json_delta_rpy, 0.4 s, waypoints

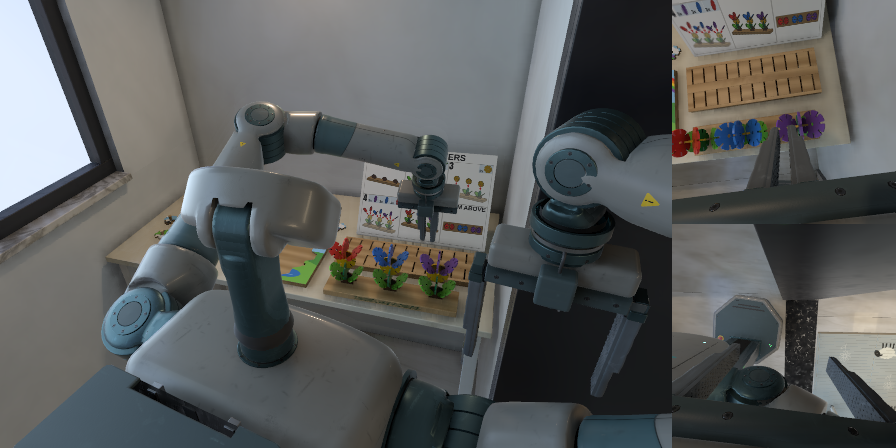R 185 -278 421, 0 0 -100, 0 -100 0, 128. L 665 -25 233, 34 5 -94, 15 -99 0, 12. Base. Camera -216 -247 845, 74 40 -54, 44 -89 -5

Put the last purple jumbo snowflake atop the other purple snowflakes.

{"right": {"position": {"x": 0.3, "y": 1.1, "z": 0.2}, "rotation": {"roll": -0.1, "pitch": 0.0, "yaw": 0.0}}, "left": {"position": {"x": -41.1, "y": 107.5, "z": 21.7}, "rotation": {"roll": 0.3, "pitch": 0.3, "yaw": -0.1}, "grip": 0.41}}
